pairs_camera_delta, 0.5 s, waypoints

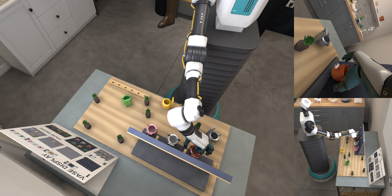R 227 238 793, -1 80 60, 97 15 -17, 86, tips 15 -4 124, 24 98 125, 7 97 125, -10 40 62, -21 39 58. Base. Camera 914, -1 -50 -86

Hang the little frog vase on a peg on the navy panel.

position x=-9 y=-68 z=+22 rotation rx=-1.3 ry=-0.5 rz=-2.9 grip=+1 thumb thumb_x=+0 thumb_y=-1 thumb_z=+0 index index_x=-1 index_y=+0 index_z=+0 middle middle_x=+0 middle_y=+0 middle_z=+1 ring ring_x=+0 ring_y=+0 ring_z=+3 little little_x=+0 little_y=+0 little_z=+2
